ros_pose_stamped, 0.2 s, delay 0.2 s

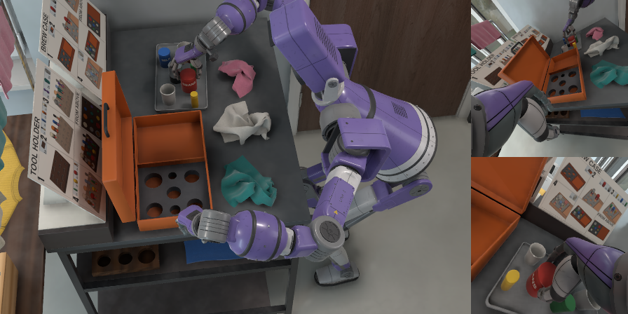R 522 -296 872, 0 0 -100, 98 -21 0, 48, tips 15 14 124, 24 77 126, 6 77 125, -10 42 57. L 538 373 982, 0 0 -100, -50 87 1, 32, tips 15 -23 124, 21 -70 126, 4 -70 125, -12 -70 122. Base. Camera 523 1233 2507, -6 -58 -81, -99 12 -2
right_pose: {position: {x: 0.5223, y: -0.2960, z: 0.8723}, orientation: {x: -0.777, y: -0.629, z: -0.001, w: 0.000}}
right_gripper: {position: 0.0477}
right_thumb: {thumb_x: 0.0152, thumb_y: 0.0142, thumb_z: 0.1244}
right_index: {index_x: 0.0237, index_y: 0.0769, index_z: 0.1256}
right_middle: {middle_x: 0.0063, middle_y: 0.0769, middle_z: 0.1251}
right_ring: {ring_x: -0.0101, ring_y: 0.0419, ring_z: 0.0569}
left_pose: {position: {x: 0.5380, y: 0.3733, z: 0.9821}, orientation: {x: 0.258, y: -0.966, z: -0.002, w: 0.001}}
left_gripper: {position: 0.0316}
left_thumb: {thumb_x: 0.0153, thumb_y: -0.0234, thumb_z: 0.1243}
left_index: {index_x: 0.0213, index_y: -0.0700, index_z: 0.1258}
left_middle: {middle_x: 0.0038, middle_y: -0.0700, middle_z: 0.1253}
left_ring: {ring_x: -0.0121, ring_y: -0.0703, ring_z: 0.1217}
base: {forward: 0.0000, left: 0.0000, turn_left: 0.000}

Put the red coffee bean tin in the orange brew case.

right_pose: {position: {x: 0.5323, y: -0.2676, z: 0.9365}, orientation: {x: -0.753, y: -0.658, z: -0.002, w: 0.000}}
right_gripper: {position: 0.0328}
right_thumb: {thumb_x: 0.0161, thumb_y: 0.0313, thumb_z: 0.1216}
right_index: {index_x: 0.0226, index_y: 0.0677, index_z: 0.1243}
right_middle: {middle_x: 0.0063, middle_y: 0.0676, middle_z: 0.1230}
right_ring: {ring_x: -0.0101, ring_y: 0.0420, ring_z: 0.0568}
left_pose: {position: {x: 0.5379, y: 0.3734, z: 0.9821}, orientation: {x: 0.259, y: -0.966, z: -0.002, w: 0.001}}
left_gripper: {position: 0.0315}
left_thumb: {thumb_x: 0.0152, thumb_y: -0.0236, thumb_z: 0.1243}
left_middle: {middle_x: 0.0038, middle_y: -0.0698, middle_z: 0.1249}
left_ring: {ring_x: -0.0125, ring_y: -0.0710, ring_z: 0.1217}
